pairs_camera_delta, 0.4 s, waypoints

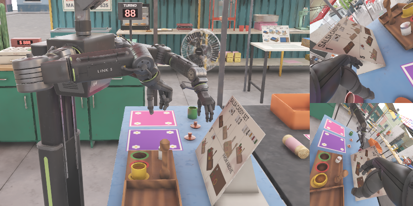R 8 18 1088, 0 95 30, 62 -24 75, 44, tips 13 11 104, 20 67 105, 5 68 105, -8 34 56, -17 33 50. L 223 63 1537, -1 95 30, -40 -28 87, 72, tips 12 3 105, 20 -81 105, 5 -81 105, -8 -34 56, -18 -33 50. Base. Camera 670, 0 -95 -31

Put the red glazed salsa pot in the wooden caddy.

R: position x=+0 y=+0 z=+0 grip=+1 thumb thumb_x=-1 thumb_y=+0 thumb_z=+0 middle middle_x=+0 middle_y=+0 middle_z=+0 ring ring_x=+0 ring_y=+0 ring_z=-1 little little_x=+0 little_y=+0 little_z=+0 | L: position x=+115 y=+2 z=+44 rotation rx=+0.4 ry=-6.5 rz=-2.8 thumb thumb_x=+0 thumb_y=-1 thumb_z=+0 index index_x=+0 index_y=+0 index_z=+0 middle middle_x=+0 middle_y=+0 middle_z=+0 ring ring_x=+0 ring_y=+0 ring_z=+0 little little_x=+0 little_y=+0 little_z=+0 | base forward=+0 left=+0 turn_left=+0.0
